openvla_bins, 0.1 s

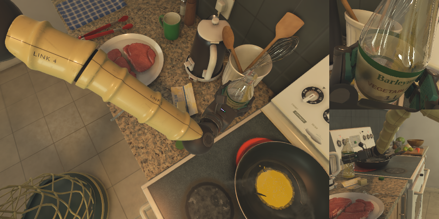R 244 -48 600, 67 -56 49, 73 63 -28, 75. Camera 664, -3 -39 -92

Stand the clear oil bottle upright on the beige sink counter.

128 128 128 128 128 128 157
